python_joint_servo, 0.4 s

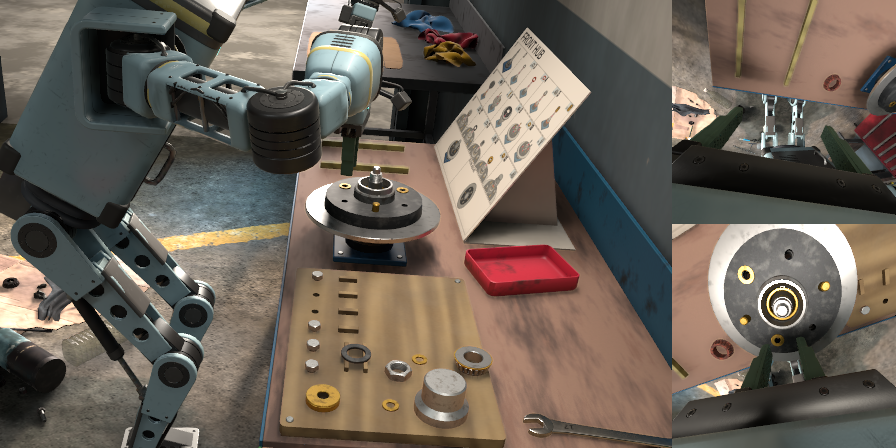R joints 118 48 -79 123 -85 99 -94, 419 -195 136, 0 0 -100, -18 -98 0, 35. L joints 132 56 -88 110 -57 94 -121, 419 226 209, -24 -28 -93, 5 -96 27, 110. Torso joints 381. Base. Camera 346 -1474 654, 4 89 -45, 100 -1 7
right.servo_j([2.061, 0.842, -1.386, 2.149, -1.483, 1.721, -1.648])
right.gripper.move(0.035)
left.servo_j([2.311, 0.985, -1.529, 1.922, -1.002, 1.649, -2.117])
left.gripper.move(0.110)
torso.move(0.381)
base.move(0.000, 0.000, 0.000)

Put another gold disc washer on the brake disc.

right.servo_j([2.099, 0.986, -1.335, 2.082, -1.433, 1.785, -1.577])
left.servo_j([2.311, 0.984, -1.529, 1.922, -1.002, 1.649, -2.116])
